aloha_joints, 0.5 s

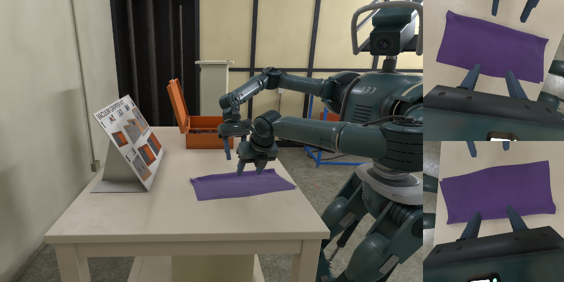R joints 101 22 -112 76 -49 61 -67, 518 -20 85, -12 46 -88, 96 29 2, 56. L joints 89 48 -92 100 -78 60 -29, 496 118 87, 12 -49 -86, -97 -23 0, 56. Torso joints 399. Base. Camera 645 903 441, -3 -95 -31, -100 3 1
[1.551, 0.834, -1.612, 1.749, -1.355, 1.042, -0.499, 0.51, 1.766, 0.377, -1.957, 1.319, -0.855, 1.067, -1.170, 0.51, 0.399, 0.000, 0.000, 0.000]

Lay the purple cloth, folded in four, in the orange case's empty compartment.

[1.551, 0.833, -1.612, 1.748, -1.355, 1.043, -0.501, 0.51, 1.749, 0.374, -1.949, 1.288, -0.831, 1.059, -1.129, 0.51, 0.399, 0.000, 0.000, 0.000]
